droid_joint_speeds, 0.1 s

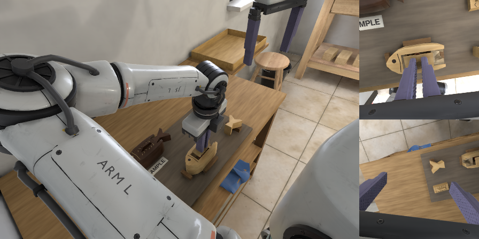R joints 129 31 -105 86 -58 99 -127, 460 -160 303, 0 0 -100, 0 100 0, 128. L joints 117 26 -117 115 -80 66 104, 409 87 93, 12 -1 -99, 37 -93 6, 10. Torso joints 273. Base. Camera 95 285 576, 66 -28 -70, -45 -89 -7

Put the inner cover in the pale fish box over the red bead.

[0.00, 0.00, 0.00, 0.00, 0.00, 0.00, 0.00, 0.00, 0.00, 0.00, 0.00, 0.00, 0.00, 0.00, 0.00, 1.00, 0.000, 0.000, 0.000, 0.00]
